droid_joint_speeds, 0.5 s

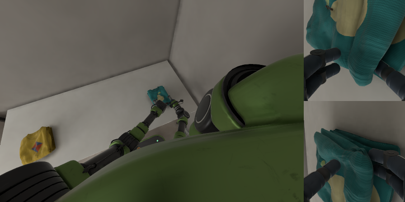R joints 46 -21 83 110 -56 46, 425 -353 74, 77 -5 -64, -64 -20 -75, 39, tips 0 -27 145, 12 27 147, -12 31 146. L joints -60 18 62 -1 -70 65, 433 -217 72, 72 -5 -70, -69 -16 -70, 40, tips 0 31 146, 12 -26 146, -12 -26 146. Torso joints 760. Base. Camera 86 -25 964, 40 -17 -90, -39 -92 0

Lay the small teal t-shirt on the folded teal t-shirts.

[0.00, 0.00, 0.01, 0.00, 0.00, 0.01, 0.61, 0.000, -0.018, 0.000, 0.000, 0.018, -0.001, 0.000, 0.008, -0.003, 0.00, 0.00, 0.01, 0.00, -0.01, 0.00, 0.62, 0.000, 0.007, 0.000, 0.000, -0.018, 0.000, 0.000, -0.018, 0.000, 0.000, 0.000, 0.000, 0.000]
